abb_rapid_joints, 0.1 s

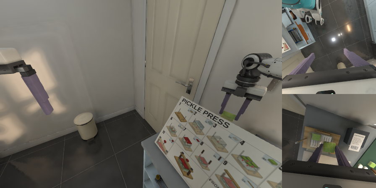R joints 111 47 -113 58 -75 93 57, 553 -433 180, -4 -2 -100, -75 -66 4, 52. L joints 150 64 -118 104 -60 110 -125, 361 354 334, 0 0 -100, -29 96 0, 128. Torso joints 388. Base. Camera 160 3 521, 86 3 -51, 3 -100 0
T_ROB_R: MoveAbsJ [111.1,46.6,-113.3,58.3,-74.9,93.5,57.4], vmax, fine, tool0;
T_ROB_R: g_MoveTo 52.0;
T_ROB_L: MoveAbsJ [150.3,64.4,-118.4,103.8,-59.8,110.5,-124.6], vmax, fine, tool0;
T_ROB_L: g_MoveTo 128.0;
Set_torso [387.9];
Set_base [0.0,0.0,0.0];

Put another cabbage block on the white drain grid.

T_ROB_R: MoveAbsJ [109.5,45.8,-113.5,57.4,-74.9,92.3,58.8], vmax, fine, tool0;
T_ROB_R: g_MoveTo 50.7;
T_ROB_L: MoveAbsJ [150.2,64.4,-118.4,103.7,-59.9,110.5,-124.6], vmax, fine, tool0;
